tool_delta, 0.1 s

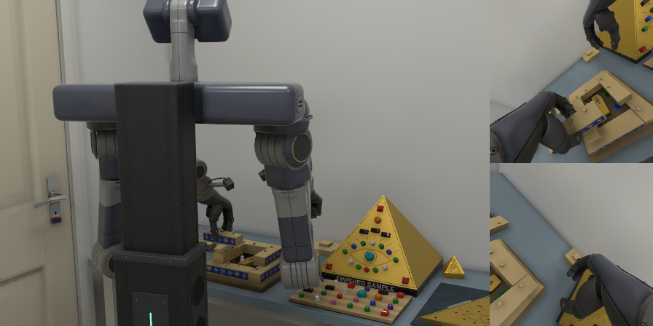R 156 492 1635, 0 100 0, 31 0 95, 42, tips 15 18 124, 24 75 125, 6 75 125, -10 41 66, -22 39 59. L -77 496 1611, -1 100 0, -52 0 -85, 30, tips 15 -24 124, 23 -68 126, 6 -68 125, -10 -43 56, -22 -42 51. Base. Camera 1423, 0 18 98, 100 2 0

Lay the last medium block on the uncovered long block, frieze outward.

R500500500500500500501t500499500i500500500m500501500r500500500l500500500 L550508500500500501485t502475493i499513496m500512496r500500500l501500500 B500500500
